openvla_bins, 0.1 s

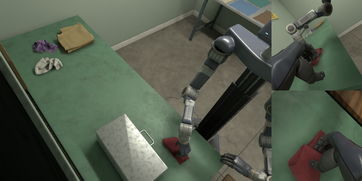R 282 368 1268, -32 29 90, 52 85 -9, 34, tips 15 24 124, 21 72 125, 4 73 125, -12 69 122, -28 71 109. L 536 415 1152, -42 23 88, 58 81 7, 45, tips 15 -17 124, 21 -77 125, 4 -77 125, -13 -77 121, -28 -79 109. Base. Camera 2041, 10 -59 -80

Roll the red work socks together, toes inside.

128 128 128 128 128 128 70 128 129 128 128 128 128 128 128 128 128 128 128 128 128 128 128 128 128 128 128 128 120 128 128 128 128 128 128 128 128 128 128 128 128 128 128 128 128 128 128
